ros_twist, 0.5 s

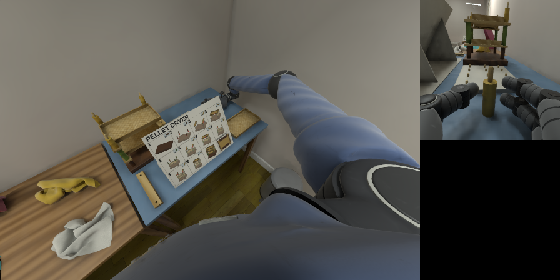R 857 -250 825, -26 96 -9, 96 26 0, 35, tips 0 -30 177, 15 28 178, -15 28 178. Base. Camera 128 -31 1482, 57 -20 -80, -33 -94 0

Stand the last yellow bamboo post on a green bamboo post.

twist: {linear: {x: -0.001, y: 0.000, z: 0.013}, angular: {x: -0.33, y: -0.29, z: 0.05}}
gripper: {position: 0.044}
thumb: {thumb_x: 0.000, thumb_y: -0.012, thumb_z: 0.000}
index: {index_x: 0.000, index_y: 0.012, index_z: 0.000}
middle: {middle_x: 0.000, middle_y: 0.011, middle_z: 0.000}
cmd_vel: {linear: {x: 0.000, y: 0.000}, angular: {z: 0.000}}
